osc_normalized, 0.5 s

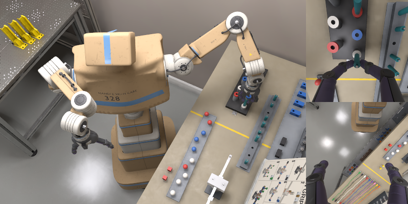R 387 -131 1257, 0 0 -100, 0 100 0, 126, tips 0 -74 146, 0 74 147. L 117 604 953, 0 0 -100, 56 83 0, 8, tips 0 13 145, 0 -12 146. Base. Camera 851 146 2365, -50 -1 -87, 12 99 -8

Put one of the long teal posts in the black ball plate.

[0.000, 0.000, 0.000, 0.000, 0.000, 0.000, -1.00, 0.000, 0.000, 0.000, 0.000, 0.000, 0.000, 0.002, -0.001, -0.040, 0.000, 0.000, 0.000, 1.00, 0.000, 0.000, 0.000, 0.000, 0.000, 0.000, 0.000, 0.000, 0.000]
